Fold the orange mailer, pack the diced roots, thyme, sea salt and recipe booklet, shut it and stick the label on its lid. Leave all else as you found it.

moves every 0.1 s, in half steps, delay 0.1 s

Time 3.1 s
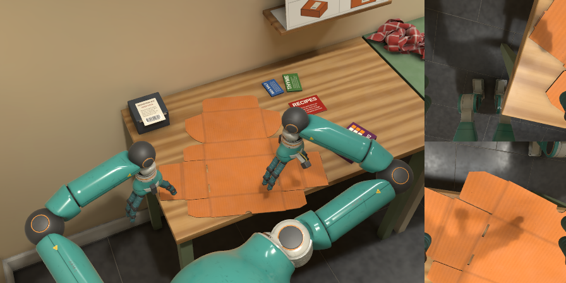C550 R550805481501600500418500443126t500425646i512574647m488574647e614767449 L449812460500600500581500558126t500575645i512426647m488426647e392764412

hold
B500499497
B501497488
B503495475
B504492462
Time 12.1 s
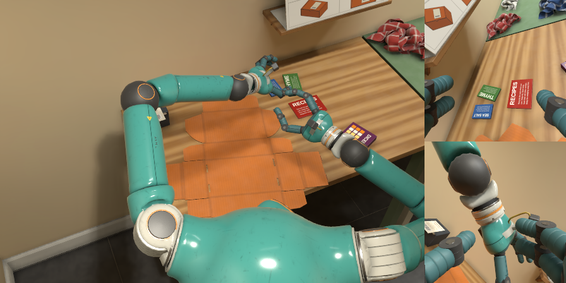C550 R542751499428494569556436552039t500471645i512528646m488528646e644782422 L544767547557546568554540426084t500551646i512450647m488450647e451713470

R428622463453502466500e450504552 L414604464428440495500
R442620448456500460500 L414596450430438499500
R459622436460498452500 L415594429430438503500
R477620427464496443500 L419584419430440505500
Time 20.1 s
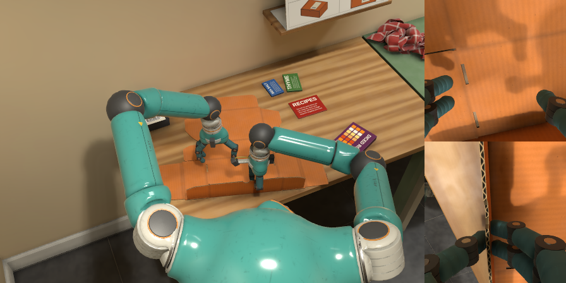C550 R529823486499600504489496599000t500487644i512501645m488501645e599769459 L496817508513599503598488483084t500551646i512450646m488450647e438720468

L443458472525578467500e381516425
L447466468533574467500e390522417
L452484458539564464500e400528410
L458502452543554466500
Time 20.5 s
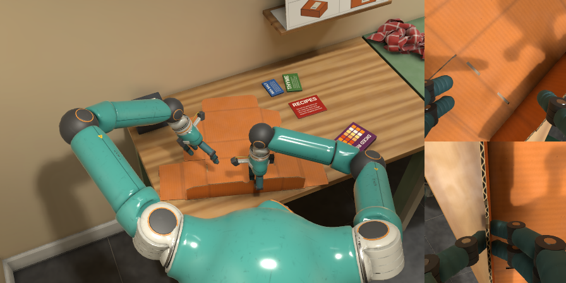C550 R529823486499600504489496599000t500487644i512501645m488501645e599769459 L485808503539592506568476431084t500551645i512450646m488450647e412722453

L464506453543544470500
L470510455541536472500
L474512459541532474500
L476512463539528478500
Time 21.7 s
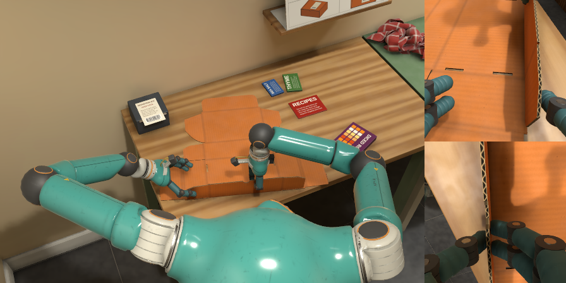C550 R529823486499600504489496599000t500487644i512501645m488501645e599769459 L474824490575563521520508402085t500552645i512450646m488450647e392745430

L517500561t500498500
L532500559
L548502550
L564506535t500497501
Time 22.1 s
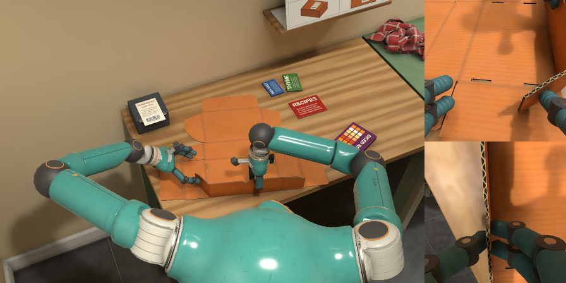C550 R529823486499600504489496599000t500487644i512501645m488501645e599769459 L478824503575563521520508402086t500553645i512450646m488450647e397749438

L569510517t500497501e536502547
L566512495
L551510484
L508510496
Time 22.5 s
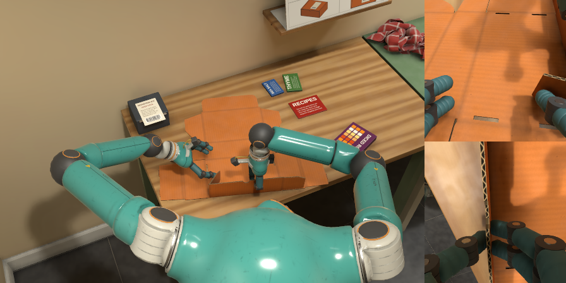C550 R529823486499600504489496599000t500487644i512501645m488501645e599769459 L492825507575563521520508402083t500550646i512450646m488450647e404750447

Rt500519491i500483491m500484491 L459504514
L410498506t500501500
L389496487
L421496485t500502499
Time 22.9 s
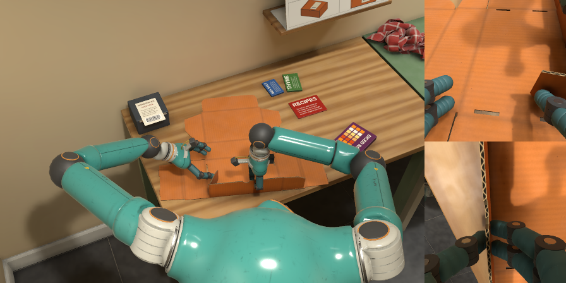C550 R529823486499600504489496599000t500487644i512501645m488501645e599769459 L486826507574564521520508402082t500549646i512450646m488450647e401752444

L474498495
hold
hold
hold
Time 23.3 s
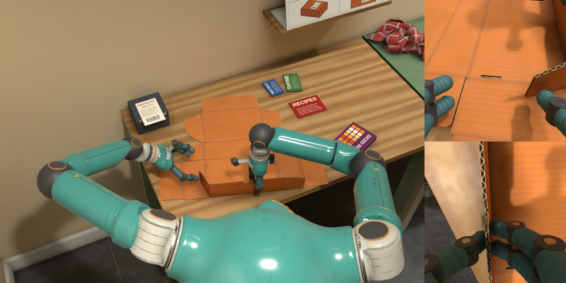C550 R529823486499600504489496599000t500487644i512501645m488501645e599769459 L475825505574563521521508403084t500551645i512450646m488450647e397751438

hold
L500502502
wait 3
L493496518484480495500t500491500i500509500m500508499
L488490539466456489500t500487500i500512500m500511499
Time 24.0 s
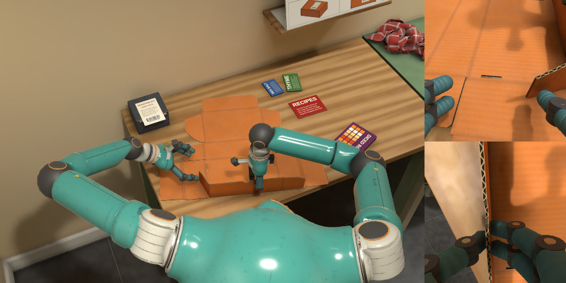C550 R529823486499600504489496599000t500487644i512501645m488501645e599769459 L475825505574563521522507403084t500551645i512450646m488450647e397751438

L482484557453438482500i500512500m500512500e504494510
R500514500496500498500 L479480567447426476500i500512500m500512500e507492514
R500514500480500497500 L477480569443420472500t500493500i500512500m500512500e509492516
R500512502464500494500 L477474571445420468500t500499500i500501500m500501500e511488516
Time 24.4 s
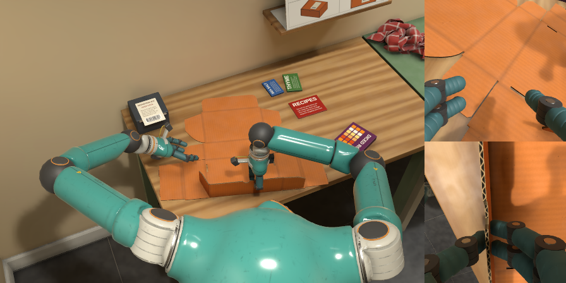C550 R529823486500600501489499599000t500487644i512501645m488501645e599769459 L472821518570563534562470428058t500539645i512464647m488464646e398750440

R498508502456500494500 L477478571444420464500t500489499i500506499m500506499e513490517
R498500504456498494500 L479478571448420460500t500496500i500504500m500504500e515488521
R498482504464498496500e454476510 L479480569450420456500t500496500e517488523
R498458506478500497500e469454513 L479480567452422456500t500498500i500502500m500502500e519484525
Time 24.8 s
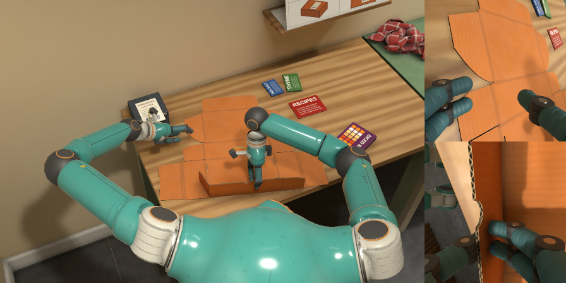C550 R528823486503595470489530595000t500485645i512501645m488500645e589767461 L467816534562562548573433491044t500531645i512470646m488470646e401747444

R498438510482500497500e473438515 L481486565458428456500t500488497i500508498m500508498e521494525
R499428514480500497500e463428516 L486500559466440461500t500498500i500502500m500502500e521508525
R497422520476500497500e450422512 L492532542479462475500t500493499i500507499m500507499
R495420524478500497500e436424505 L499552528492486490500t500504502i500497501m500497501
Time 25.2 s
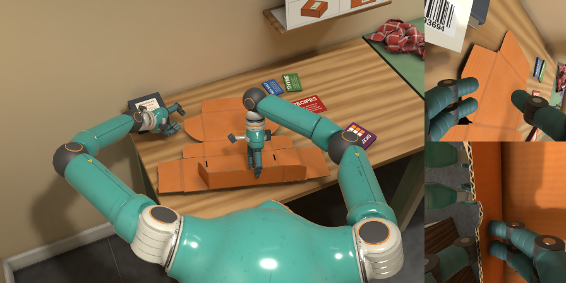C550 R528809488505590457490544589000t500485645i512500645m488500645e583755464 L463814547554560559543420541033t500525644i512475646m488475645e406747450

R495432524480500497500e428442497 L501560518498496498500m500497501
R497446520486500497500e430464491 L505546516
R501472512492500498500e456486492 L525532515
L543512518t500501500
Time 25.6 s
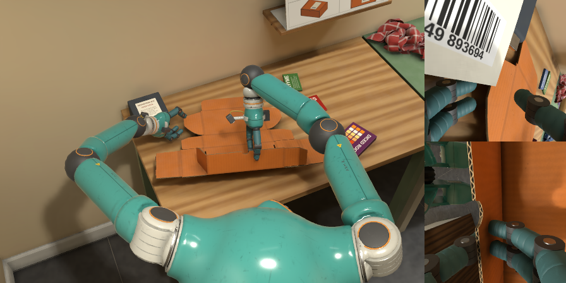C550 R527795493506584445491555583000t500485645i512500645m488500645e569743465 L464825551554560560540420544038t500528645i512473646m488473646e410756453

L551506520
R502506498t500522489i500485492m500485492 L547502520
R500512496502498500500 L537500516
R500524490506500500500 L524502509
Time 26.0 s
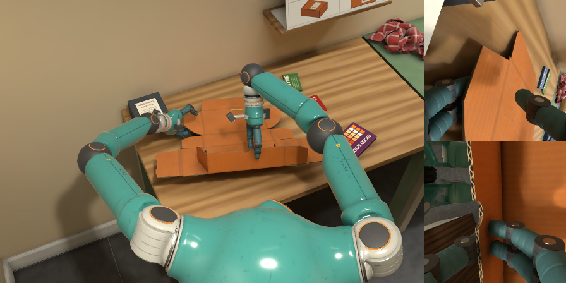C550 R528795493506583445491555583000t500485645i512500645m488500645e567742464 L475826555554559560540420544039t500529645i512473646m488473646e417757458

R501546484512500501500 L512502505
R505566478516500503500 L504500502
R505580474520500503500
R503582476522500503500
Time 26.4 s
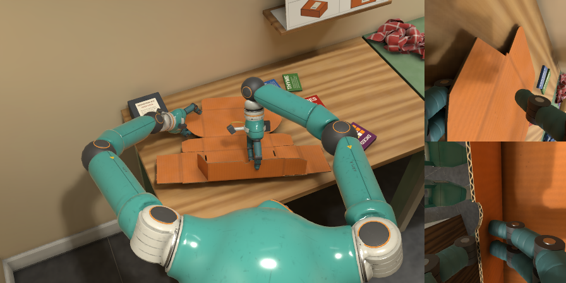C550 R528806489506589454490546588000t500485645i512500645m488500645e577746465 L477826556554560560540420544040t500529645i512472647m488472647e420757460

R501574482518500503500e542524498 L500500500
R501560488514500503500e528518497 L500498500502504502500
R502548492510500502500 L504490494513518513500
R500536498 L506480490525532525500
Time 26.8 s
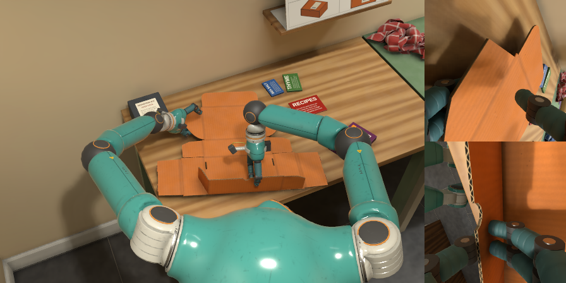C550 R529821486504594467489534594000t500485645i512500645m488500645e587752465 L477826556554559559543420542040t500529645i512472646m488472647e420757460

R500522498 L506486490519524519500
R500510498500500500500 L502498496506510506500
L500502500
Ri500486493m500487493 Lm500501500
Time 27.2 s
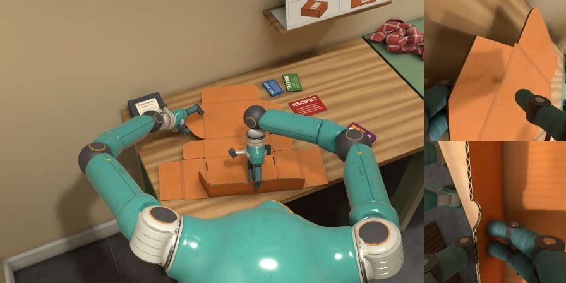C550 R529824486503595468489532594000t500485645i512500645m488500645e588753464 L478824554556559558556421526040t500529645i512472646m488472647e418757458

R500510498 L502492498502504504500
R494510498 L501468484517522517500
R490510498 L501442470533540531500
R490510498 L498442464537542532500
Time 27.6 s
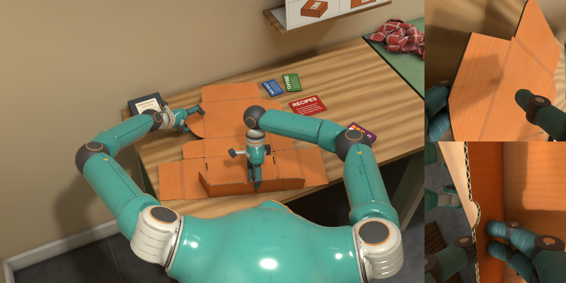C550 R528824486504595468489532594000t500484645i512500645m488499644e587754465 L478819552558558557564424513040t500529645i512472646m488472647e416756458

R494510500 L502456464531538529500
L505466466527534525500
L507466466529532525500
Rt500524488i500488494m500489494 L504470464529532523500
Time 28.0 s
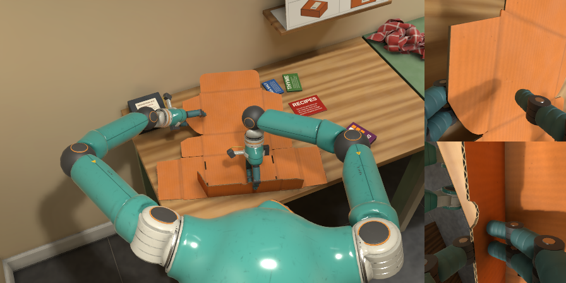C550 R527824486503595469489532594000t500484645i512499644m488499644e587754465 L479810544561557554577441476041t500529645i512470647m488471647e409751452

L504472460527532523500m500502499
L502476458527530521500i500503500e477480475
L504476454529532523500i500504500
R498508500506500500500 L503476438535538527500m500503499
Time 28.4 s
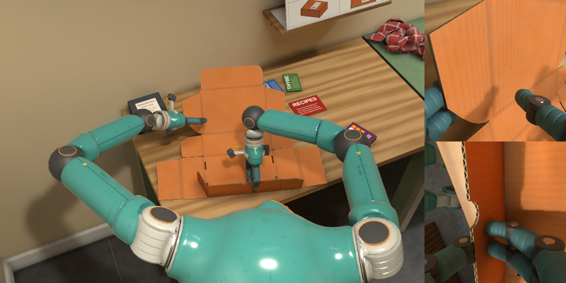C550 R527824486503595469489531594000t500484645i512499644m488499644e587754465 L479804536564556552576462448041t500529645i512470647m488471647e403747447

R498508498514500501500 L503478420541544530500i500505499
R498506496526502503500 L502484414541544526500
R500506496536502504500t500525487m500489495 L503492418535538523500
R500506496544500506500 L503502422533534521500
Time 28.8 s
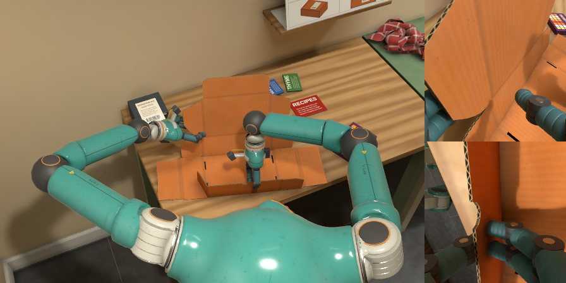C550 R527824485502599483489517598000t500484645i512499644m488499644e591752464 L480800519568554549560496420040t500529645i512472647m488471646e396744437

R500506496548500506500 L503508424531534519500m500503500
R500506496546500506500t500523489 L503518426529530515500
R500508496542500506500e520488497 L501522432527528513500i500502500m500504500
R500508498532500505500 L502522446522522511500m500504499
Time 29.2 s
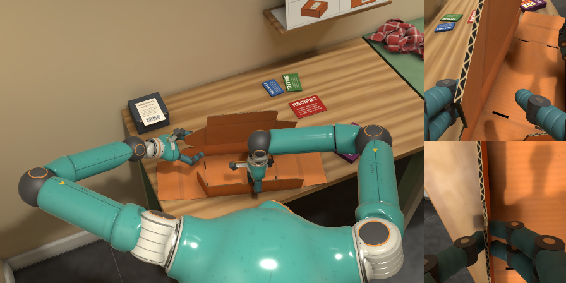C550 R527823485498599517489483598000t500486644i512500645m488500645e599748464 L480802502572553545539523411040t500529645i512474646m488471647e391743427

R500508502518500501500 L501518466514514507500i500501500
R500508506494500498500i500486492m500486492 L501498512496498498500i500499500m500504499
R500510510472500495500 L498478558478480489500i500498500
R499512512450502492500 L498474590463466482500e524486557
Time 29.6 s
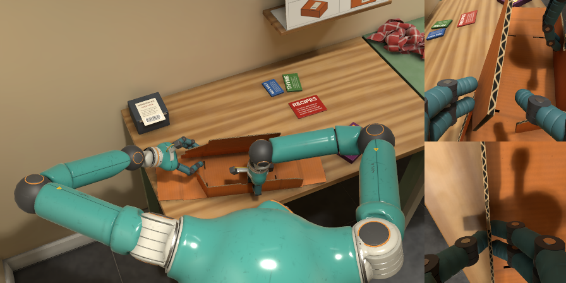C550 R527823484498598522488478597000t500487644i512501645m488501645e600747463 L480803500573552544535527410039t500529645i512474646m488472647e389744423

R499512512438502491500 L498482602457458478500i500498500
R498512510438500493500 L497494608455454474500
R498512506446500494500 L494506606453452470500
R498512502464500498500 L496516588457456472500
